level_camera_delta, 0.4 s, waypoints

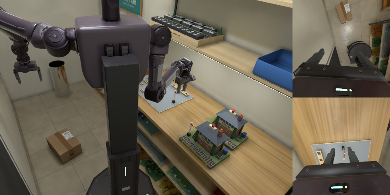R 290 794 1183, 1 100 0, -82 1 -57, 41. L -688 699 1085, 0 100 0, 95 0 31, 110. Base. Camera 941, 3 59 81, 100 -5 0

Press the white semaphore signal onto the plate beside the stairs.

R467506536501500501500 L500500500 B500500500
